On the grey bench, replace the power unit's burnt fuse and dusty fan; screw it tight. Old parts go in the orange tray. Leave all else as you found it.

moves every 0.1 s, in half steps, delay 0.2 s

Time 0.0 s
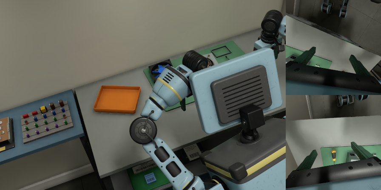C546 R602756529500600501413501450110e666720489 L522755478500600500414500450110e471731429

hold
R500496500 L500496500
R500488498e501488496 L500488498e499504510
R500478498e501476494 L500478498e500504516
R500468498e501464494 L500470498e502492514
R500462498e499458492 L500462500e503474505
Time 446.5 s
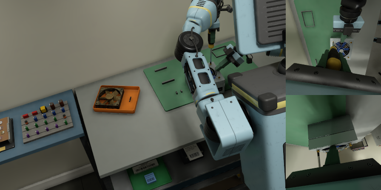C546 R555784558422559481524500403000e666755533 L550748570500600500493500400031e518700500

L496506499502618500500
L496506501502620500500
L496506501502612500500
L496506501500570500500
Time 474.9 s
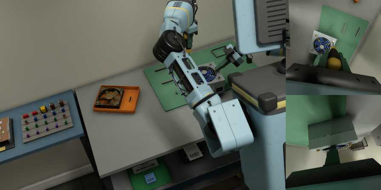C546 R555784558421559481524500403000e666754533 L521747563500600500460500592031e500689489

hold
L497514504
hold
hold
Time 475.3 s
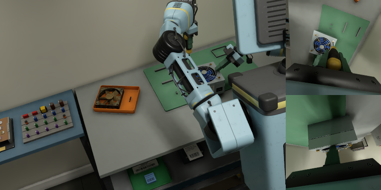C546 R555784558421559481524501403000e666754533 L521747563500600500460500592031e500689489

hold
L500510502
L500508502500508502500
L499508504500548500500
L499508506500592500500
L499508508502614500500
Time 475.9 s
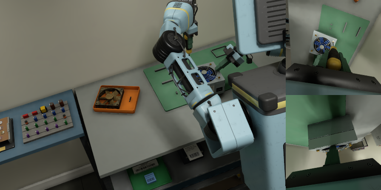C546 R555784558421559481524500403000e666754533 L521747563500600500467500594031e499690489

L499508508502620500500
L501508508502620500500e499512506
L501508506502618500500e499510506
L503508507502620500500e497512504
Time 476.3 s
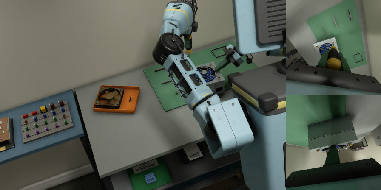C546 R555784558421559481524500403000e666754533 L521747563500600500537500593031e499693490

L503506505502620500500
L503506505502618500500
L504506503502618500500
L504506503502620500500
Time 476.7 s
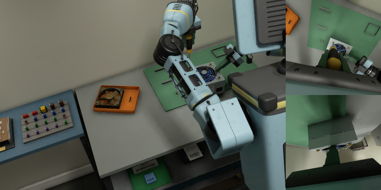C546 R555784558422559481524500403000e666755533 L522747564500600500596500529031e499695491

L504506501502618500500
L502506500500618500500
L502506500500618500500e496506499
L500506498500618500500
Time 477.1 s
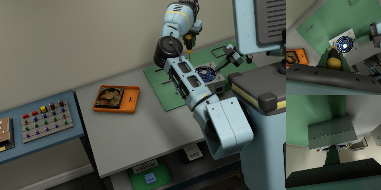C546 R555784558421559481524500403000e666755533 L523747564499600500583501445031e498697492

L500506498502620500500
L498506498500620498500
L498506498500618500500
L496506497500620500500
